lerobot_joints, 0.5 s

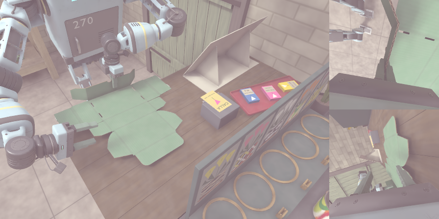R joints 76 38 -47 46 127 -89 -5, 591 -271 142, 0 94 -34, 1 -34 -94, 66. L joints 92 9 -96 112 -112 82 15, 317 -53 62, 1 -12 -99, 100 2 1, 3. Torso joints 458. Base. Camera 1097 -353 736, -54 42 -73, 61 79 0
{"right_j1.pos": 76.0, "right_j2.pos": 37.6, "right_j3.pos": -46.8, "right_j4.pos": 45.6, "right_j5.pos": 127.3, "right_j6.pos": -88.9, "right_j7.pos": -5.3, "right_grip.pos": 60, "left_j1.pos": 91.9, "left_j2.pos": 9.3, "left_j3.pos": -96.2, "left_j4.pos": 111.9, "left_j5.pos": -112.3, "left_j6.pos": 81.9, "left_j7.pos": 15.0, "left_grip.pos": 2, "t1.pos": 457.5, "forward.pos": 0.0, "left.pos": 0.0, "turn_left.pos": 0.0}

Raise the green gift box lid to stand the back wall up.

{"right_j1.pos": 76.0, "right_j2.pos": 37.6, "right_j3.pos": -46.9, "right_j4.pos": 45.6, "right_j5.pos": 127.3, "right_j6.pos": -88.9, "right_j7.pos": -5.2, "right_grip.pos": 60, "left_j1.pos": 90.7, "left_j2.pos": 21.5, "left_j3.pos": -91.6, "left_j4.pos": 126.9, "left_j5.pos": -115.0, "left_j6.pos": 75.0, "left_j7.pos": 16.2, "left_grip.pos": 0, "t1.pos": 457.5, "forward.pos": 0.0, "left.pos": 0.0, "turn_left.pos": 0.0}
